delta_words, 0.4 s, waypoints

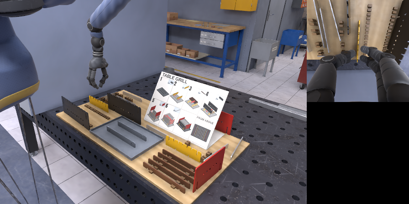R -329 554 1375, -6 100 -6, -69 -8 -72, 12, tips 0 -18 177, 15 16 178, -15 16 178. Base. Camera 725, 1 44 90, 100 -2 0

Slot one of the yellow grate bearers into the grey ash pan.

R left 7 down 79 near 7 ccw 1 open 1t500500500i500500500m500500500 B500500500
